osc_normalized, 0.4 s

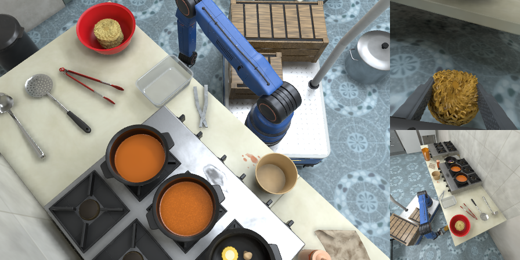R 23 -597 113, 73 -43 -53, -50 -87 1, 74. Camera 858 -416 1832, -35 -1 -94, -2 100 0

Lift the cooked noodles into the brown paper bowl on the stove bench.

[-0.024, 0.011, 0.042, 0.004, 0.003, -0.014, -0.11]
